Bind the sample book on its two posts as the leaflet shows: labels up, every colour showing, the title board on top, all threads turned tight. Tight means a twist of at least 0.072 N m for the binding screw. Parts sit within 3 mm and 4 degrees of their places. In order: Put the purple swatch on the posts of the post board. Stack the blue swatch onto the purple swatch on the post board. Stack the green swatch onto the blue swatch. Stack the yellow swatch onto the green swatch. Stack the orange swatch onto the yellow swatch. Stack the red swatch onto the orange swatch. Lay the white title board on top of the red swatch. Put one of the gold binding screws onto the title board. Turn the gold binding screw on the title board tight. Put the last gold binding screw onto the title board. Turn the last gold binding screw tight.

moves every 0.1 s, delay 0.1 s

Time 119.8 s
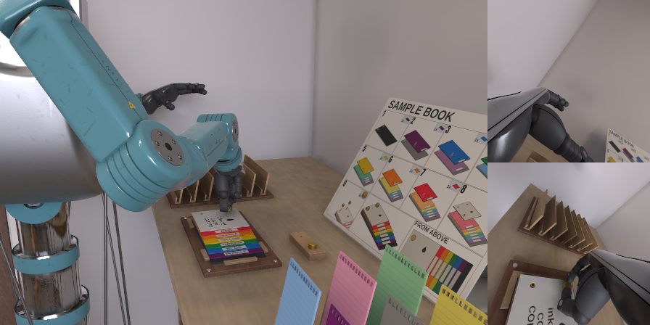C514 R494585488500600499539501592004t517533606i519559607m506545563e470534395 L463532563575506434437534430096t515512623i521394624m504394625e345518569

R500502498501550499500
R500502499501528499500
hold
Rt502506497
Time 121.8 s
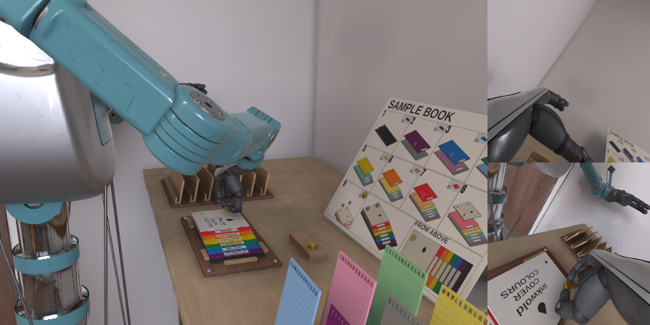C514 R494585487501600499444501583010t518529606i519564608m506544566e484524402 L463532563575506435437534430096t515512623i521394624m504394625e345518569

R498499502500438501500i499500500m500500506
R498499501500438500500m500501504
R498499500500438500500
R498499500500438500500
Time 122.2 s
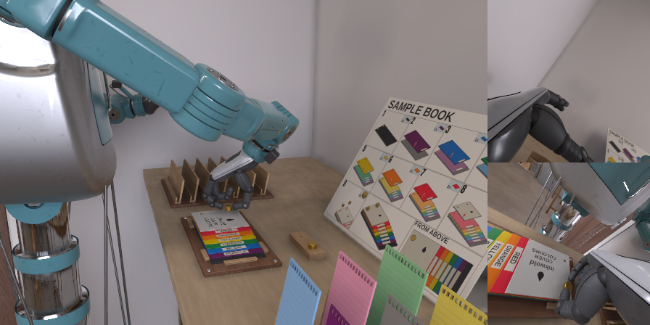C514 R493585488500600501400500509010t518529606i518565608m506543573e488518426 L463532563575506435437534430096t515512623i521394624m504394625e345518569

R499499500499438500500m500500501e490482552
R500500499499438499500
R501501499499438499500
R500501499499452500500
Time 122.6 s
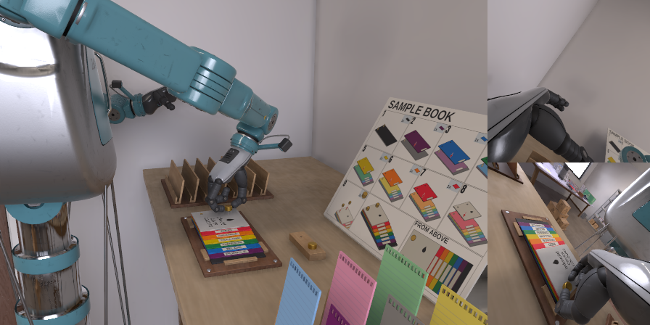C514 R493585487500600501431501428010t518529606i518565608m506543574e485512446 L463532563575506435437534430096t515512623i521394624m504394625e345518569

R499500500499476500500
hold
hold
Rt500503500i501497500
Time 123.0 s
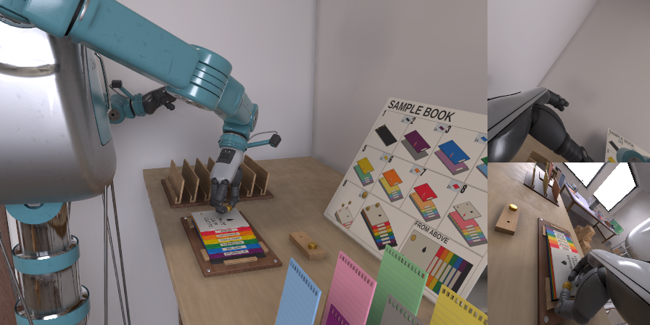C514 R493585487499600500458500409010t518529606i518565608m506543574e483511450 L463532563575506435437534430096t515512623i521394624m504394625e345518569

Rt500505500i501495500
R500500500500502500500
R500500500500505500500t499499500i500495500
R500501500500508500500t500499499i500499499
R500501500500514500500t500502498i500498498m500500498
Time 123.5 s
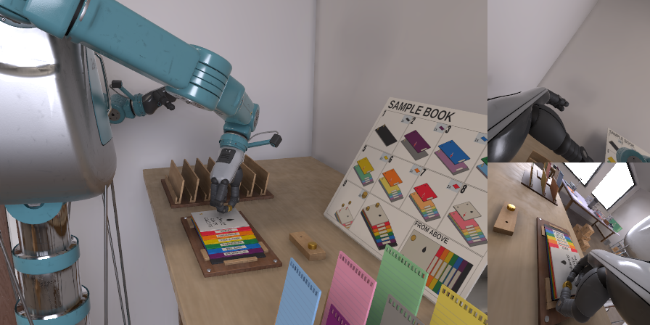C514 R493585487499600500455500411005t518532607i518560608m506544574e483511450 L463532563575506435437534430096t515512623i521394624m504394625e345518569

R500500501500532500500t501506497i501496497m500500497e503501494
R500500501500550500500m500500497
R501500500500559500500m500500497
R501500500500560500500m500500497
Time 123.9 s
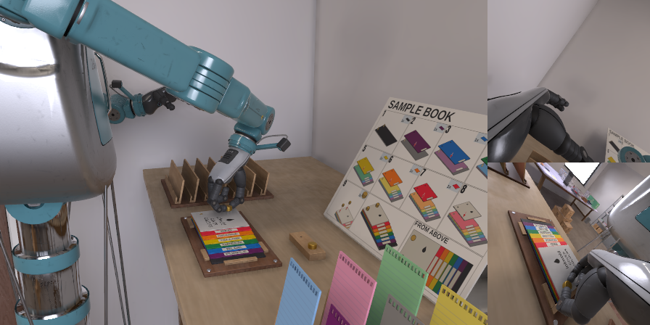C514 R493585488500600500421500439004t518533606i519559607m506544572e484512447 L463532563575506435437534430096t515512623i521394624m504394625e345518569

R501500500500560500500i501495498m500500497e511513446
R501500499500561500500t501504498m500500497
R501500499501561500500m500500497
R501500499501561500500
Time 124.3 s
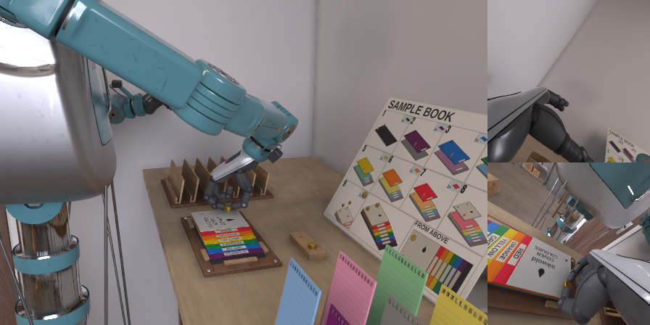C514 R493585488500600499403501522003t518533606i519559607m507544568e489518426 L463532563575506434437534430096t515512623i521394624m504394625e345518569

R501501498501561500500m500500497e489512441
R500501499501560500500t501506497i501493497m500500497e482514448
R499500499501557500500e468526460
R499500499501556500500e461532472
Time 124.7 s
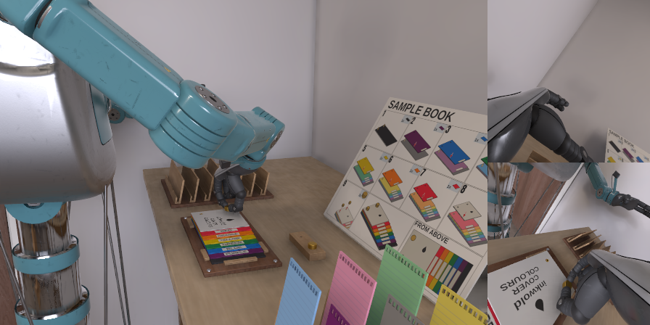C514 R494585488501600499456501590003t518533606i519560607m507544564e484524402 L463532563575506434437534430096t515512623i521394624m504394625e346518569

R499500499501556500500m500501499
R499500499501557500500
R499500500500558499500
R499500500500559499500
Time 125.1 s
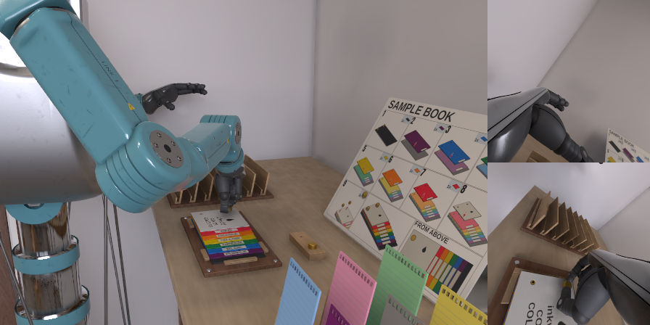C514 R494585487499600500536501593004t518533606i519560607m507544563e468537395 L463532563575506434437534430096t515512623i521394624m504394625e345518569

R499500499500544499500
R499500500500520499500
R500500500
hold
